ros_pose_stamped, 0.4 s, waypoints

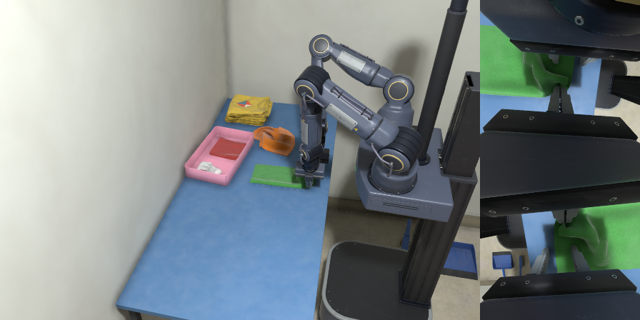R 340 -65 16, -3 13 -99, 100 5 -2, 43. L 350 4 22, 1 -27 -96, -100 -5 0, 2. Base. Camera 223 1352 1159, 24 -76 -60, -96 -27 -3
right_pose: {position: {x: 0.3398, y: -0.0653, z: 0.0160}, orientation: {x: -0.689, y: -0.722, z: -0.038, w: 0.056}}
right_gripper: {position: 0.0432}
left_pose: {position: {x: 0.3501, y: 0.0039, z: 0.0216}, orientation: {x: 0.718, y: -0.683, z: 0.098, w: 0.094}}
left_gripper: {position: 0.0016}
base: {forward: 0.0000, left: 0.0000, turn_left: 0.000}

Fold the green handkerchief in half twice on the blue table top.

right_pose: {position: {x: 0.3389, y: -0.0650, z: 0.0140}, orientation: {x: -0.689, y: -0.722, z: -0.037, w: 0.057}}
left_gripper: {position: 0.0000}
